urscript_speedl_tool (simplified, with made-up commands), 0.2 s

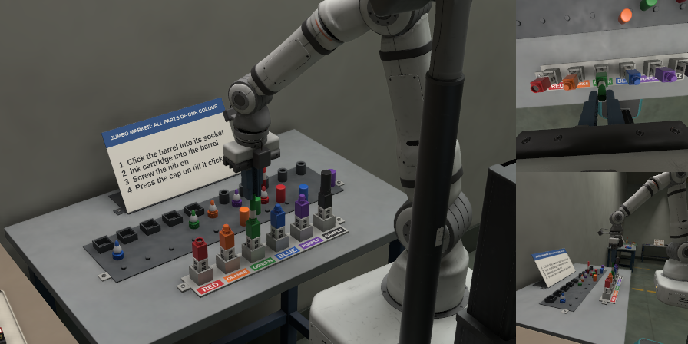R -19 869 1444, 0 100 0, 81 0 59, 12. Base. Camera 1036, 0 49 87, 100 1 0

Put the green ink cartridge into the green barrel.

speedl(in_tool([0.002, 0.002, 0.133, 0.00, 0.00, 0.00]), a=5)
rq_move(233)
set_base([0.000, 0.000, 0.00])
